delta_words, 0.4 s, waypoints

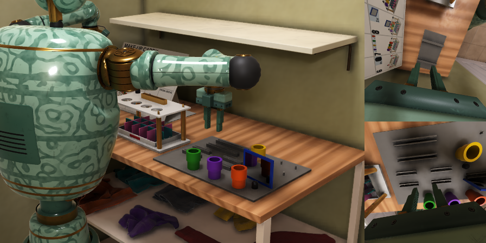R 96 560 1567, -1 100 0, 78 1 -62, 36. L -377 458 2059, 0 100 -1, -73 -1 -68, 27. Base. Camera 685, 0 33 94, 100 1 0

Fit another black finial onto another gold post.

R right 125 down 56 near 93 ccw 3 tipright 1 L right 0 tipaway 0 B500500500
